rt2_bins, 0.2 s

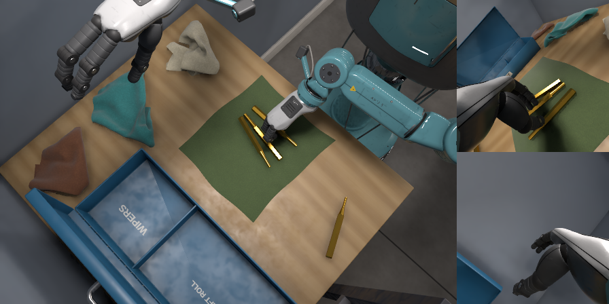R 761 -201 1338, 67 0 -74, 74 -1 67, 80, tips 15 -1 124, 21 94 125, 4 95 125. L 494 -76 899, -2 0 -100, -99 13 2, 25, tips 15 -27 124, 21 -67 125, 4 -67 125. Base. Camera 821 64 1773, -21 -20 -96, -70 72 1

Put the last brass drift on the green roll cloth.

0 128 128 128 128 128 128 41 128 128 128 128 128 128 128 128 128 135 151 132 128 127 106 178 128 128 128 128 128 128 128 128 128 128 128 128
